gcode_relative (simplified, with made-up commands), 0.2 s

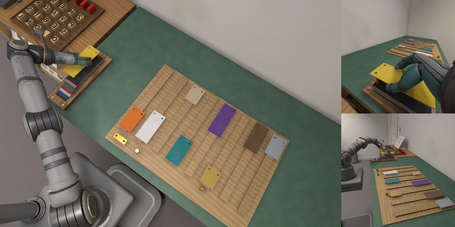R 473 397 948, 68 0 -73, 12 -99 12, 49, tips 12 7 104, 18 64 106, 3 73 106. Base. Camera 247 -168 1702, 30 17 -94, 58 -81 4

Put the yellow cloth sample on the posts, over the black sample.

G91 G1 X-0.4 Y0.3 Z-0.3 A0.0 B0.0 C0.0 S34.0
